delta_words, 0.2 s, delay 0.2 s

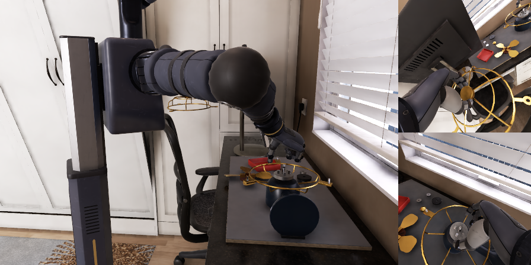R 258 282 821, -1 91 41, 100 0 1, 49, tips 15 3 125, 15 90 125, 6 44 74, -10 40 66, -21 39 59. L -54 129 1357, -1 100 0, -100 -1 8, 33, tips 15 -24 124, 23 -71 126, 7 -72 125, -10 -43 56, -22 -42 51. Base. Camera 454, 0 23 97, 100 2 0

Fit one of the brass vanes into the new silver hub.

R left 2 up 1 away 8 tipnear 1 close 12t500510500i500490500m500500499r500500500l500500499 L up 1 close 15t502481495i501510498m498510496r500500500l500500500 B500500500
